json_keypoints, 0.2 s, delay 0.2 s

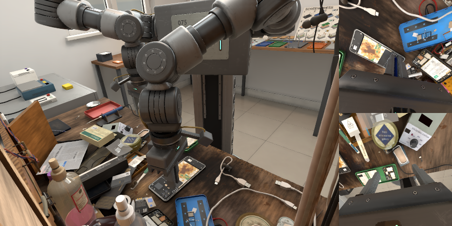R 371 -140 92, 0 0 -100, -41 -91 0, 88. L 590 44 44, 0 1 -100, 100 -7 0, 8. Base. Camera 912 215 425, -80 -39 -47, -38 92 -11
{"right": {"points": [370.8, -139.9, 212.0, 392.8, -90.4, 92.1, 348.8, -189.1, 92.0]}, "left": {"points": [590.5, 43.6, 164.3, 604.4, 43.2, 44.3, 576.1, 45.2, 44.4]}, "base": [0.0, 0.0, 0.000]}

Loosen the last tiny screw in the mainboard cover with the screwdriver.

{"right": {"points": [370.6, -139.9, 211.9, 392.6, -90.4, 92.0, 348.5, -189.2, 91.9]}, "left": {"points": [589.2, 43.5, 164.5, 594.7, 35.5, 44.5, 584.0, 52.6, 44.5]}}
